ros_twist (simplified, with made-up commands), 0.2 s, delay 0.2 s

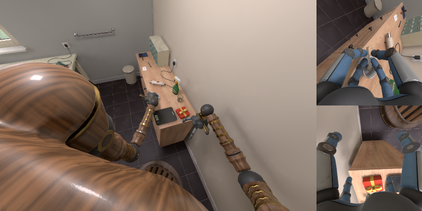R 586 -43 87, 0 0 -100, 0 100 0, 195, tips 0 -110 179, 109 0 179, 0 109 179, -109 0 179. L 682 501 78, 57 55 -62, 23 62 76, 21, tips 0 21 179, 21 0 179, 0 -20 179, -20 0 179. Camera 97 38 967, 48 30 -82, 52 -85 0

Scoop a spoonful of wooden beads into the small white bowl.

right_twist: {linear: {x: 0.000, y: 0.000, z: 0.000}, angular: {x: 0.00, y: 0.00, z: 0.00}}
right_gripper: {position: 0.195}
right_thumb: {thumb_x: 0.000, thumb_y: 0.000, thumb_z: 0.000}
right_index: {index_x: 0.000, index_y: 0.000, index_z: 0.000}
right_middle: {middle_x: 0.000, middle_y: 0.000, middle_z: 0.000}
right_ring: {ring_x: 0.000, ring_y: 0.000, ring_z: 0.000}
left_twist: {linear: {x: -0.013, y: 0.010, z: -0.004}, angular: {x: 0.09, y: -0.22, z: -0.14}}
left_gripper: {position: 0.021}
left_thumb: {thumb_x: 0.000, thumb_y: 0.000, thumb_z: 0.000}
left_index: {index_x: 0.000, index_y: 0.000, index_z: 0.000}
left_middle: {middle_x: 0.000, middle_y: 0.000, middle_z: 0.000}
left_ring: {ring_x: 0.000, ring_y: 0.000, ring_z: 0.000}
